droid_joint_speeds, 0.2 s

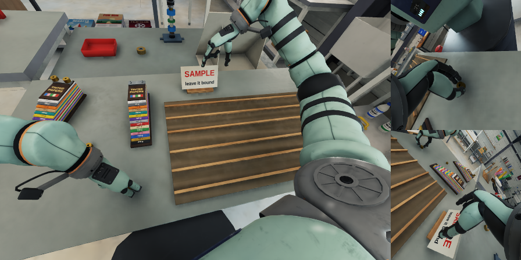R joints 65 68 -20 81 -113 115 93, 549 -317 152, 0 0 -100, 23 97 0, 50, tips 13 -3 104, 12 82 105, 5 36 62. L joints 132 50 -130 130 -25 30 73, 301 67 18, 0 0 -100, 67 75 0, 16, tips 14 -27 103, 20 -55 104, 5 -56 104. Torso joints 176. Base. Head -26 46. Camera 174 -36 428, 46 -30 -84, -42 -90 9

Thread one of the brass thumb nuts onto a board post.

[0.00, 0.00, 0.00, 0.00, 0.00, 0.00, 0.00, 0.38, 0.000, 0.000, 0.000, 0.000, 0.000, 0.000, 0.000, 0.000, 0.000, -0.05, -0.03, 0.00, -0.02, 0.00, -0.04, 0.00, 0.69, -0.005, 0.032, 0.009, 0.000, -0.012, 0.003, 0.000, -0.014, 0.003, 0.000, 0.000, 0.000, 0.00, 0.00, 0.00]
